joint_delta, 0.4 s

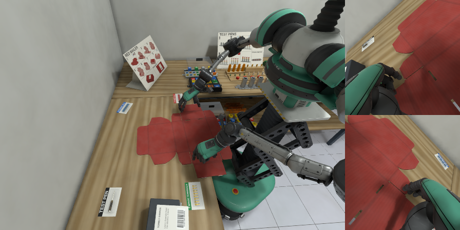R joints 31 55 -59 115 30 -60 49, 420 -167 47, -10 0 -99, 98 20 -10, 96, tips 15 -13 123, 21 105 124, 4 106 125, -13 106 121, -28 103 103. L joints 58 62 -92 121 24 -62 80, 401 186 49, -8 0 -100, -100 -4 8, 55, tips 15 0 124, 15 -97 125, 6 -43 75, -10 -40 66, -22 -39 60. Torso joints 341. Base. Camera 565 583 713, -3 -72 -69, -100 5 -1

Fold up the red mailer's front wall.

R536466463471562566332500t500500500i500500500m500500500r500500500l500501499 L452451463568320401626484t501484484i500500500m500500500r500500500l500500501 B500500500
